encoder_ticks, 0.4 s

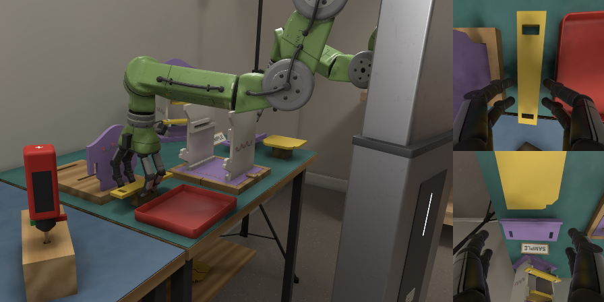R joints 2 -25 38 95 145 109 37, 465 -210 927, 32 -1 -95, -26 96 -10, 126, tips 18 -74 147, 18 74 147, -18 74 147, -18 -74 147. L joints 33 -23 25 93 147 108 129, 344 356 828, 10 3 -99, -96 -28 -10, 47, tips 18 31 147, 18 -31 146, -18 -31 147, -18 32 147. Torso joints 825. Base. Camera -410 803 1179, 69 -67 -29, -69 -73 5
2069,1765,2481,3131,3697,3290,2468,126,18,-74,147,18,74,147,-18,74,147,-18,-74,147,2419,1781,2336,3104,3724,3275,3517,47,18,31,147,18,-31,146,-18,-31,147,-18,32,147,825,0,0,2048

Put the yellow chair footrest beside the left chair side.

2069,1766,2481,3131,3696,3290,2468,126,18,-74,147,18,74,147,-18,74,147,-18,-74,147,2419,1781,2336,3104,3724,3275,3517,33,18,23,147,18,-25,146,-18,-23,147,-18,23,147,825,0,0,2048
